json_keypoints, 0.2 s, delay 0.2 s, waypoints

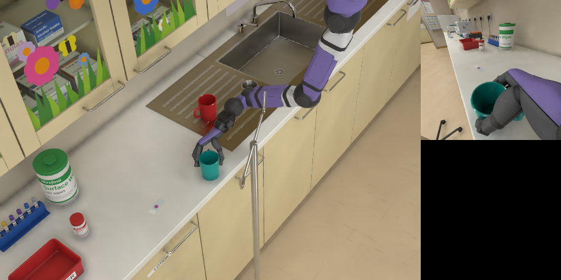R 336 314 66, -43 48 -76, 75 66 -1, 75, tips 15 2 122, 21 97 121, 4 87 123, -12 88 120, -28 88 105. Base. Camera -720 1414 1703, 49 -52 -70, -77 -63 -7
{"arm": {"points": [388.2, 256.9, 157.6, 300.8, 282.9, 66.3, 371.7, 345.8, 65.6], "thumb": [15.2, 2.0, 122.4], "index": [21.3, 96.6, 121.2], "middle": [3.8, 87.0, 123.0], "ring": [-12.3, 87.9, 119.6], "little": [-27.9, 88.4, 104.5]}, "base": [0.0, 0.0, 0.000]}

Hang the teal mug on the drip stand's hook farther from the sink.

{"arm": {"points": [389.3, 257.3, 157.4, 308.1, 288.5, 66.3, 365.4, 340.2, 65.6], "thumb": [17.1, 39.9, 117.1], "index": [20.3, 78.9, 123.8], "middle": [4.3, 74.5, 121.5], "ring": [-12.3, 88.2, 119.6], "little": [-27.8, 88.6, 104.5]}, "base": [0.0, 0.3, 0.000]}
